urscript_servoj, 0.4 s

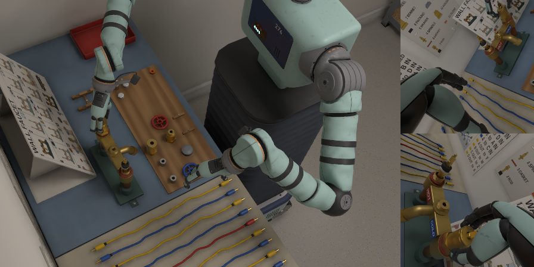R joints 71 42 -69 84 83 -58 34, 562 -67 173, 0 -1 -100, 75 66 -1, 34, tips 12 15 104, 20 62 105, 5 62 105. L joints 22 49 -4 131 89 -114 60, 410 254 245, 0 0 -100, -94 34 0, 81, tips 13 10 103, 18 -89 104, 3 -90 105. Torso joints 342. Base. Camera 813 694 1458, -32 -40 -86, -86 50 9
servoj([1.2316, 0.7249, -1.2110, 1.4691, 1.4433, -1.0103, 0.5993]) # right
rq_move(147) # right
set_thumb([0.012, 0.015, 0.104]) # right
set_index([0.020, 0.062, 0.105]) # right
set_middle([0.005, 0.062, 0.105]) # right
servoj([0.3803, 0.8523, -0.0771, 2.2792, 1.5575, -1.9871, 1.0489]) # left
rq_move(0) # left
set_thumb([0.013, 0.010, 0.103]) # left
set_index([0.018, -0.089, 0.104]) # left
set_middle([0.003, -0.090, 0.105]) # left
set_torso([0.342])
set_base([0.000, 0.000, 0.0000])

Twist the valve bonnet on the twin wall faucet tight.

servoj([1.2312, 0.5381, -1.0176, 0.9744, 2.2111, -1.4057, -0.6709]) # right
rq_move(177) # right
set_thumb([0.012, 0.020, 0.104]) # right
set_index([0.020, 0.057, 0.105]) # right
set_middle([0.005, 0.057, 0.105]) # right
set_base([0.000, 0.000, -0.0002])
